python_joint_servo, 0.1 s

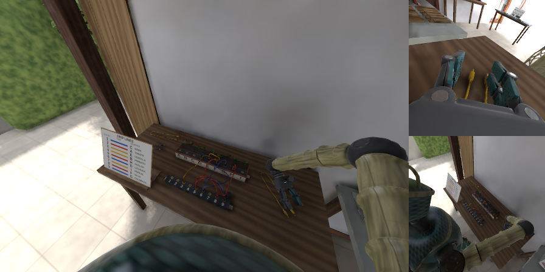R joints 92 15 28 77 -57 -101 4, 617 -306 57, -73 -59 -35, -63 77 1, 60. Torso joints 803. Base. Head 23 42. Camera 128 32 859, 69 29 -66, 39 -92 0
arm.servo_j([1.608, 0.261, 0.482, 1.349, -0.998, -1.766, 0.063])
arm.gripper.move(0.060)
torso.move(0.803)
base.move(0.000, 0.000, 0.000)
head.move(0.399, 0.727)

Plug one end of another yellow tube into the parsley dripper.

arm.servo_j([1.605, 0.266, 0.482, 1.346, -0.991, -1.764, 0.066])
